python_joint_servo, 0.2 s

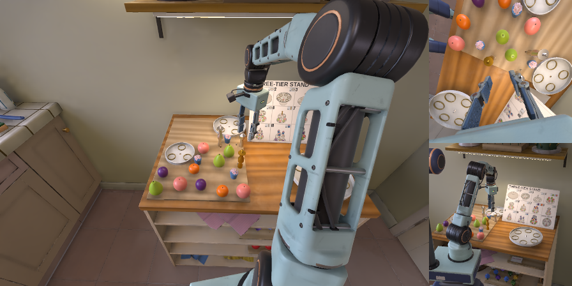R joints 27 26 22 89 -10 67 -122, 541 -91 172, 0 0 -100, 87 49 1, 49. Torso joints 327. Base. Camera 3 122 619, 73 -11 -67, -15 -99 0
arm.servo_j([0.463, 0.462, 0.388, 1.549, -0.181, 1.162, -2.125])
arm.gripper.move(0.049)
torso.move(0.327)
base.move(0.000, 0.000, 0.000)

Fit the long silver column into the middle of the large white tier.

arm.servo_j([0.386, 0.567, 0.431, 1.373, -0.243, 1.250, -2.242])
